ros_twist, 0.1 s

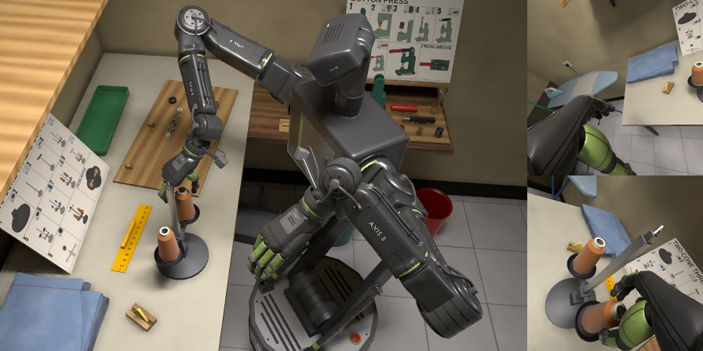R 415 -154 214, -3 -2 -100, 99 13 -3, 54, tips 15 12 125, 24 81 125, 7 81 125, -10 40 64, -21 39 57. L 342 258 447, 0 -1 -100, -100 0 0, 96, tips 15 12 123, 21 -106 124, 4 -106 125, -13 -107 122, -28 -104 102. Base. Camera 633 724 1311, -31 -58 -75, -89 45 2

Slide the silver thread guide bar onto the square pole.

right_twist: {linear: {x: 0.000, y: 0.000, z: 0.000}, angular: {x: 0.00, y: 0.00, z: 0.00}}
right_gripper: {position: 0.054}
right_thumb: {thumb_x: 0.000, thumb_y: 0.000, thumb_z: 0.000}
right_index: {index_x: 0.000, index_y: 0.000, index_z: 0.000}
right_middle: {middle_x: 0.000, middle_y: 0.000, middle_z: 0.000}
right_ring: {ring_x: 0.000, ring_y: 0.000, ring_z: 0.000}
right_little: {little_x: 0.000, little_y: 0.000, little_z: 0.000}
left_twist: {linear: {x: 0.000, y: 0.000, z: 0.000}, angular: {x: 0.00, y: 0.00, z: 0.00}}
left_gripper: {position: 0.096}
left_thumb: {thumb_x: 0.000, thumb_y: 0.000, thumb_z: 0.000}
left_index: {index_x: 0.000, index_y: 0.000, index_z: 0.000}
left_middle: {middle_x: 0.000, middle_y: 0.000, middle_z: 0.000}
left_ring: {ring_x: 0.000, ring_y: 0.000, ring_z: 0.000}
left_little: {little_x: 0.000, little_y: 0.000, little_z: 0.000}
cmd_vel: {linear: {x: 0.000, y: 0.000}, angular: {z: 0.00}}
